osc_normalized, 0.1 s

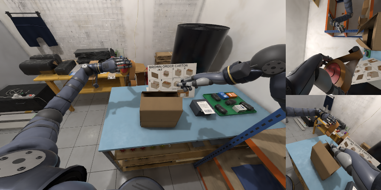R 464 -83 1117, -13 17 -98, 68 73 4, 0, tips 64 96 80, 23 81 105, 5 85 111, -13 79 106, -31 69 91. L 641 304 1100, 77 -54 -35, 26 76 -60, 96, tips 16 11 123, 21 -106 124, 4 -106 126, -12 -103 122, -28 -100 105. Base. Head 17 43. Camera 130 25 1396, 70 22 -68, 30 -96 0

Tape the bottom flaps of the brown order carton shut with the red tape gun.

[0.000, 0.000, 0.000, 0.000, 0.000, 0.000, 1.00, 0.000, 0.000, 0.000, 0.000, 0.000, 0.000, 0.000, 0.000, 0.000, 0.000, 0.000, 0.000, 0.000, 0.000, 0.000, 0.000, 0.000, 0.000, 0.000, -0.006, -0.002, -0.80, 0.000, 0.006, 0.000, 0.000, 0.000, 0.000, 0.007, 0.006, 0.003, 0.000, 0.000, 0.000, 0.000, 0.000, 0.000, 0.000, 0.000, 0.000, 0.000, 0.000]
